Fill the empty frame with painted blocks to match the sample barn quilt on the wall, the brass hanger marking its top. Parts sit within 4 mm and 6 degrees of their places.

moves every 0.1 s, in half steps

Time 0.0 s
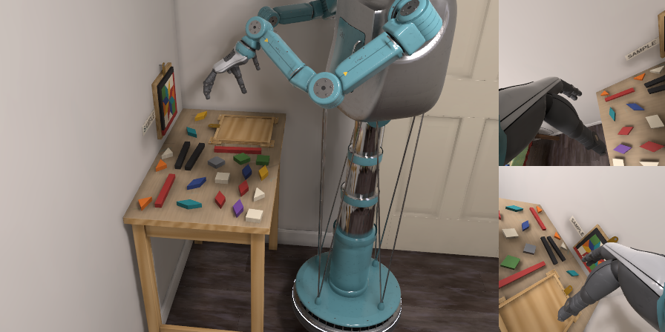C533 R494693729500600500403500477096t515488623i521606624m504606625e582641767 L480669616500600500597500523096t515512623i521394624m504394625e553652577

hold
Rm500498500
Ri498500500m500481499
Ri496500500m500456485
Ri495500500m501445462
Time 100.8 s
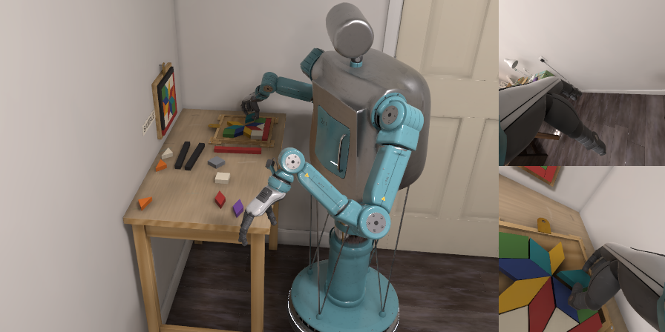C533 R500760755498600498439500579018t517524607i517569608m506544563e588722725 L504734524500600500576500565096t515512623i521394624m504394625e581727524

R496510500498498502500
R496514500498498504500
R500516500
R502514498
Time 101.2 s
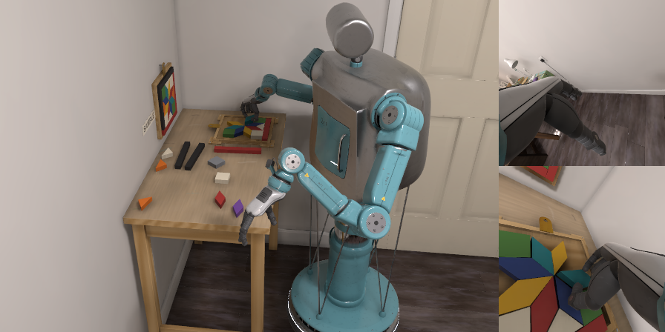C533 R499763755496600497438500579018t517524607i517569608m506544563e588723724 L504734524500600500576500565096t515512623i521394624m504394625e581727524

R502512496
R500510496
R500506496t500508497i501492497
R500504498t500503499i501497499
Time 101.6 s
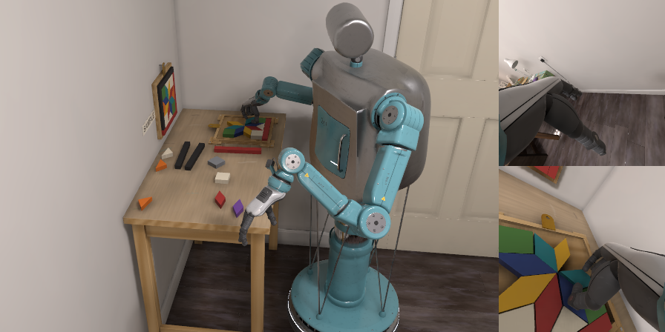C533 R500765754496600497438500579018t517524607i517569608m506544563e589724723 L504734524500600500576500565096t515512623i521394624m504394625e581727524

Rt500499500i500501500
R500502500t500498500
Rt500497500i500503500
Rt500498500m500499503
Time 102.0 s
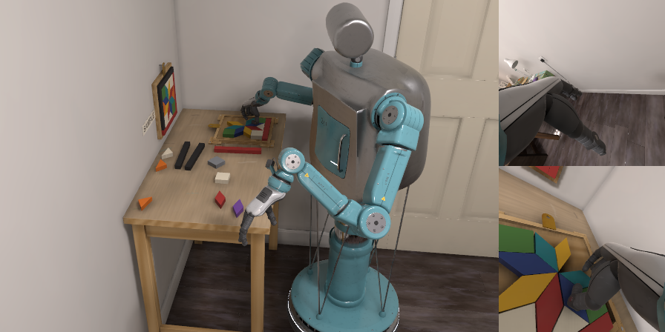C533 R500765754496600497438500579020t517523607i517571608m506544563e589724723 L504734524500600500576500565096t515512623i521394624m504394625e581727524

Ri500502500m500499506
R500498500
R500492500m500500506
R500482498t499497500i499502500m500500506
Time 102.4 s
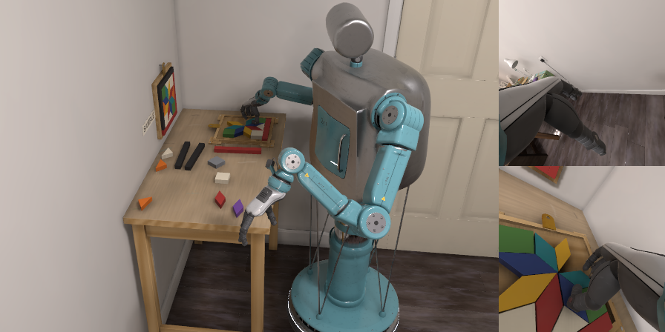C533 R500765754496600497438500579021t517522607i517573608m506543569e589724723 L504734524500600500576500565096t515512623i521394624m504394625e581727524

R497472488500496498500i499503500e500488514
R495466471502492496500e498486516
R490470446502486496500e497494510
R483476419502478498500t500499500e493500505
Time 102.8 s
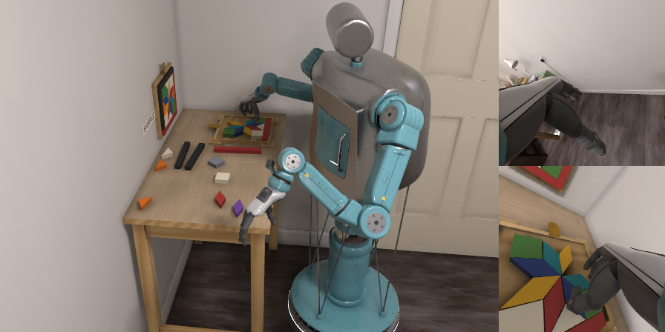C533 R499758748498600498434500575025t516519607i516575608m506543574e588722725 L504734524500600500576500565096t515512623i521394624m504394625e581727524

R477484390502470498500
R473494368502464496500
R473498358500460498500
R473500358500460500500
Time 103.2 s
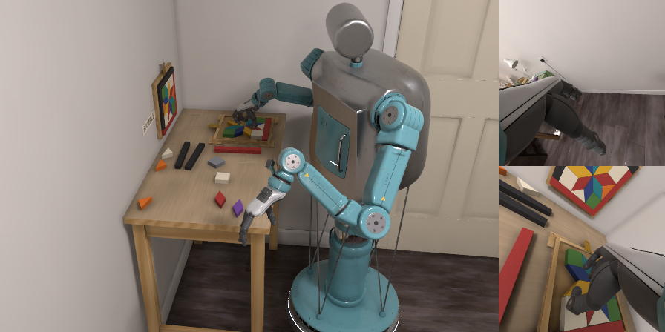C533 R493756721500600500417500556026t516518607i516575608m506543574e583725725 L504734524500600500576500565096t515512623i521394624m504394625e581727524

R473500358498460500500e444520499
R473500358498460500500
R473500358498460500500
R473500358498460500500
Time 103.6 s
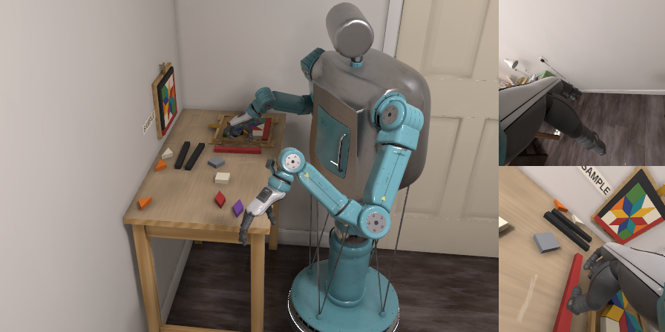C533 R488756691500600500404500529026t516518607i516575608m506543574e569730723 L504734524500600500576500565096t515512623i521394624m504394625e581727524

R473498358498460500500
R473500358498460500500
R473500358498460500500
R473500358498460498500
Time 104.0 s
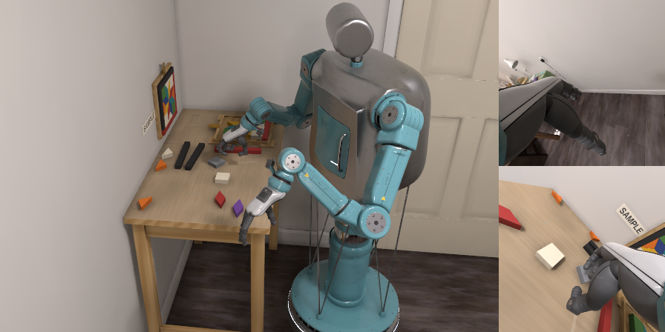C533 R482756660500600500400500500026t516518607i516575608m506543574e550738711 L504734524500600500576500565096t515512623i521394624m504394625e581727524

R473502356498460498500
R471506356498460500500
R472514360498460502500
R474522366498462500500
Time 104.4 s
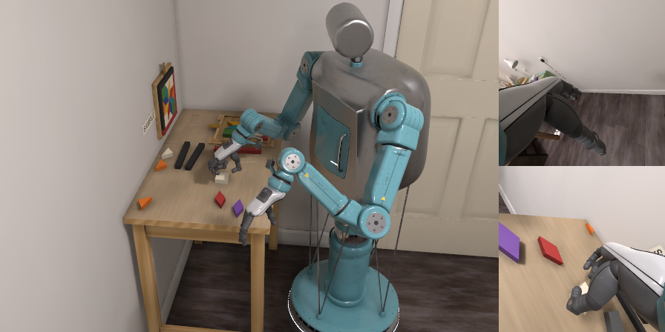C533 R476758630500600501404500471026t516518607i516575608m506543574e535740693 L504734524500600500576500565096t515512623i521394624m504394625e581727524

R479524391496470500500
R483522419496478500500
R490520452498486500500
R495518475
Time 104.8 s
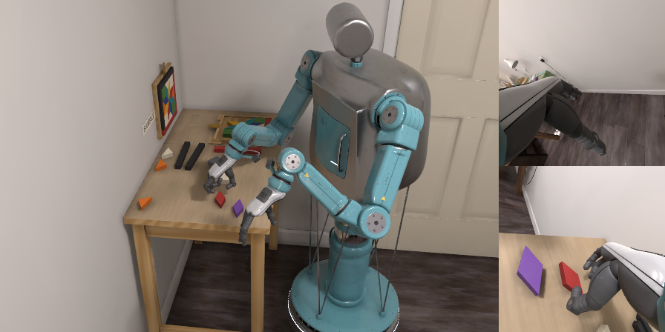C533 R473762612500600501411501455026t516518607i516575608m506543574e529739682 L504734524500600500576500565096t515512623i521394624m504394625e581727524

R499512490498498500500
hold
R500502500
hold
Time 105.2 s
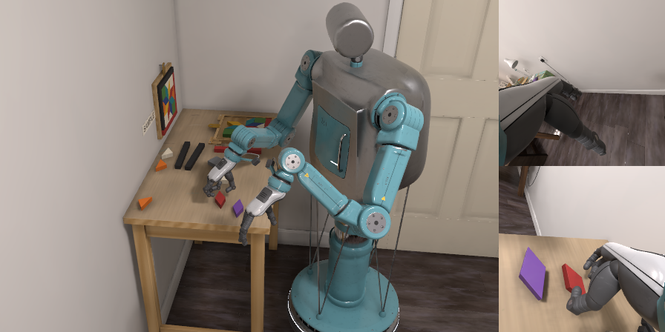C533 R473764610500600500411500454026t516518607i516575608m506543574e529739681 L504734524500600500576500565096t515512623i521394624m504394625e581727524

R500502500
R500510502
R500520502t500501500
R498522502t500503499i500497499
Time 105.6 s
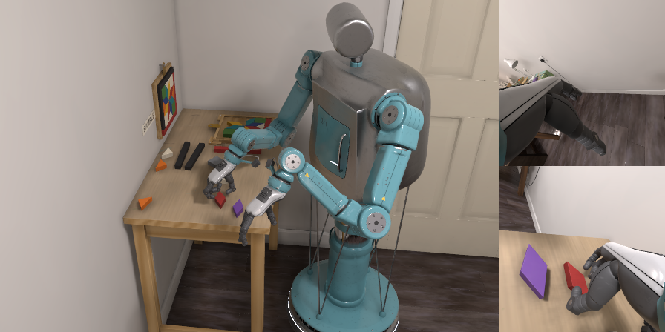C533 R473766610500600500411500454026t516519607i516575608m506543574e530740682 L504734524500600500576500565096t515512623i521394624m504394625e581727524

R498518502t500502500i500498500
R500512500t501507500i501493500
R500508500i500497500
Rt500502499i500497499m500500499
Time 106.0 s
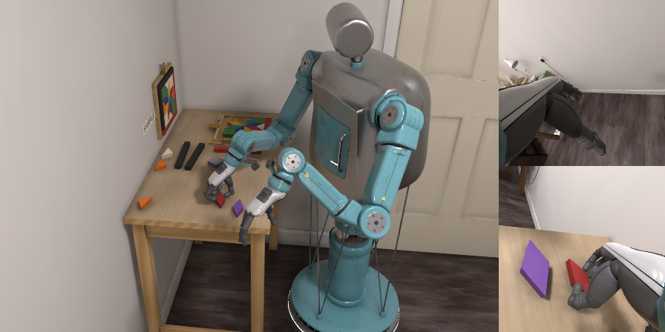C533 R472769611500600500411500454017t517524607i517570607m506543574e531740682 L504734524500600500576500565096t515512623i521394624m504394625e581727524

Rt499495500i500499500m500500501
Rt500499499i501496499m500500499
Rt500505499i501492498m500500497
Rt501510498i502490497
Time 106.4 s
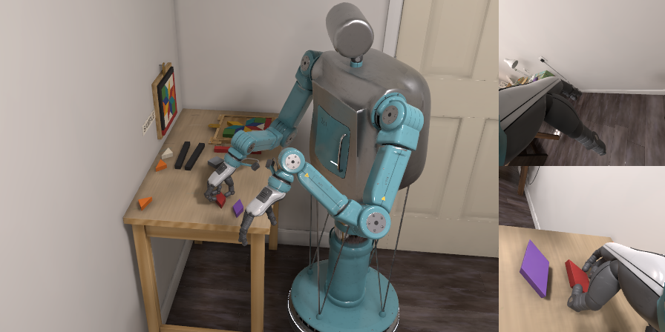C533 R472769611500600500411500454018t516522606i517568607m506543572e531740682 L504734524500600500576500565096t515512623i521394624m504394625e581727524

R500498500m500500497
R500492500t501510497i502489496m500500497
R500480500t501511496m500500497
R500464500m500500497e484494500
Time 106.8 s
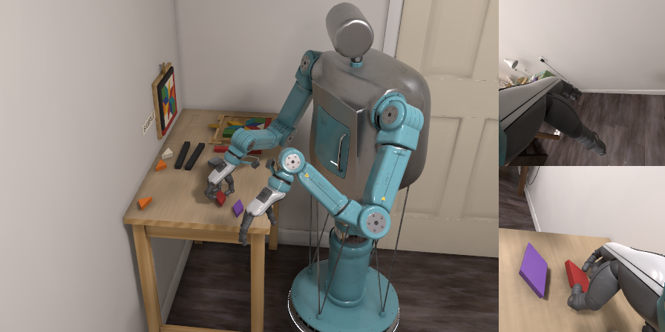C533 R472766611500600500411500454018t517523607i518568608m506543568e530740682 L504734524500600500576500565096t515512623i521394624m504394625e581727524

R500450500m500500497
R500446500
R500446498t500510496m500500497
R500446500
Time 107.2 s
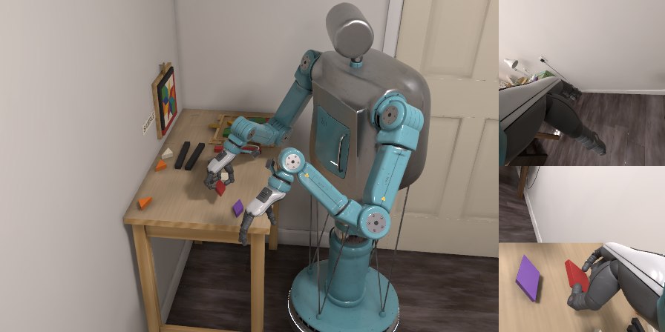C533 R473754611500600500411500454018t517523607i518568608m507543565e526738680 L504734524500600500576500565096t515512623i521394624m504394625e581727524

R500446500
R500446500m500501499
R500448500
R500468500
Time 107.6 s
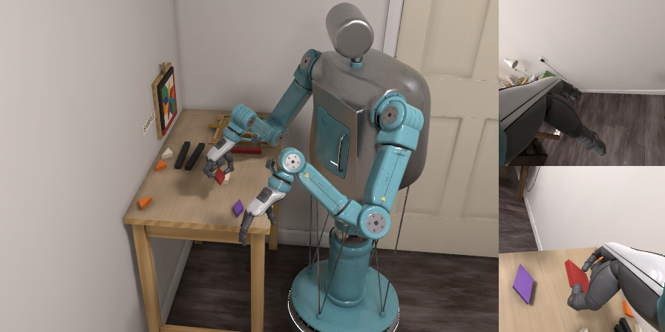C533 R473743611500600500411500454018t517523607i518568608m506544563e521736677 L504734524500600500576500565096t515512623i521394624m504394625e581727524

hold
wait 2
R498500502
R495504507500498500500
R492512519500494500500
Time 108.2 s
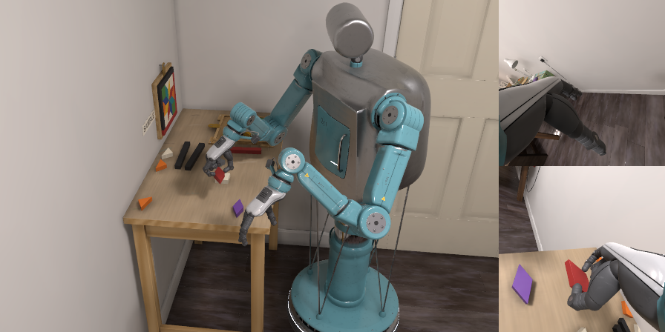C533 R472743611500600500411500453018t517523607i518568608m506544563e520735677 L504734524500600500576500565096t515512623i521394624m504394625e581727524

R486520533500492500500e514508532
R482526548500490500500e521510541
R479530562498488500500e524510549
R473532575498486500500e525508557
